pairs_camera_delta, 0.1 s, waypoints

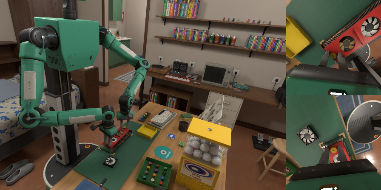R -215 291 1026, -9 90 42, -75 -34 57, 30. L -129 227 1185, -7 91 41, -97 4 -25, 30. Camera 773, 8 -91 -41

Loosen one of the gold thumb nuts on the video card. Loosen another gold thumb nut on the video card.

R: position x=+0 y=+0 z=+0 rotation rx=-1.8 ry=+14.8 rz=+7.1 | L: position x=+0 y=+0 z=-1 rotation rx=-1.1 ry=+14.8 rz=+7.3
